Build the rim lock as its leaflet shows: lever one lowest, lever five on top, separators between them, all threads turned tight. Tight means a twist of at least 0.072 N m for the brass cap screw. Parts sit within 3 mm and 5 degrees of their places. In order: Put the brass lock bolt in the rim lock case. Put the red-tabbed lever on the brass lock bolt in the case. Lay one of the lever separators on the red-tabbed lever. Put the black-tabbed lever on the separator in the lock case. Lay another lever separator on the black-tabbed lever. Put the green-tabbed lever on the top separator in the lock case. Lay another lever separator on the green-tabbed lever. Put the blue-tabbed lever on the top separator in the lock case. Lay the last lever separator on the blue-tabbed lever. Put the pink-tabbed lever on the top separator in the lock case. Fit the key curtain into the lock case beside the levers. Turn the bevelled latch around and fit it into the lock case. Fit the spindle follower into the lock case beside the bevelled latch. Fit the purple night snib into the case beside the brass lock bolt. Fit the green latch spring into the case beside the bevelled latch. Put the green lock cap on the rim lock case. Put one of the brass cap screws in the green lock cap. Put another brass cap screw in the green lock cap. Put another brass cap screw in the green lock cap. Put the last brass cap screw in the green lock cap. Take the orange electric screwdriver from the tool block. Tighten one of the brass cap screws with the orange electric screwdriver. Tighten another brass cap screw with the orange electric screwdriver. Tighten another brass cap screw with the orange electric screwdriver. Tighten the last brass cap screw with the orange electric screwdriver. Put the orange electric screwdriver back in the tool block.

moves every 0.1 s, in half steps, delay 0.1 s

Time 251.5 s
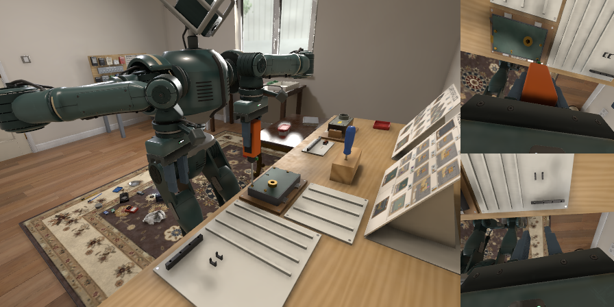C525 R466571365500600500454500411030e391523367 L512563411500600500440500420042e561515468

hold
hold
L503514500
hold
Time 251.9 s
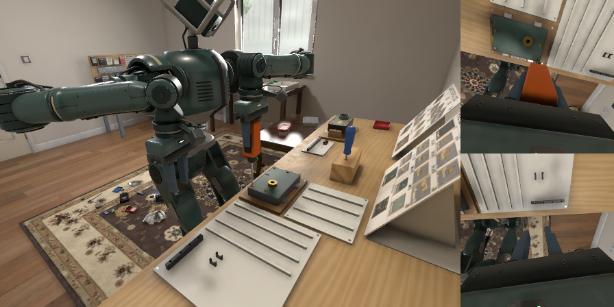C525 R466571365500600500454500411030e391523367 L512563411500600500440500420042e561515468

hold
L500514500
hold
hold
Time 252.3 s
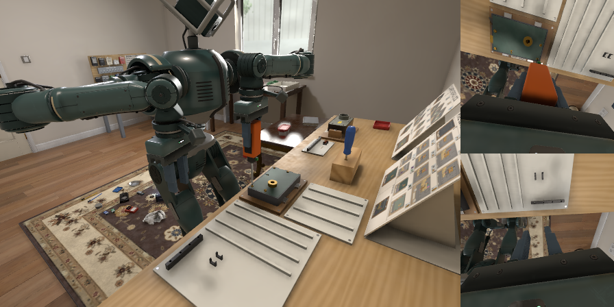C525 R466571365500600500454500411030e391523367 L512563411500600500440500420042e561515468

L501514498
hold
hold
L500516500
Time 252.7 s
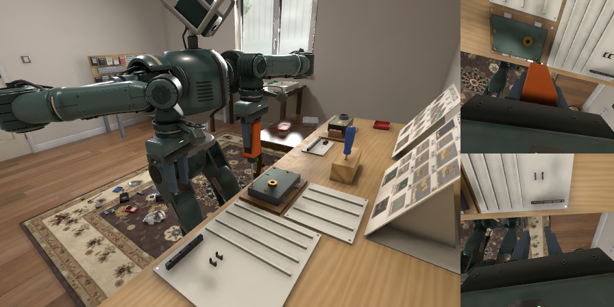C525 R466571365500600500454500411030e391523367 L512564411500600500440500420042e561515468

hold
hold
L501514498
hold
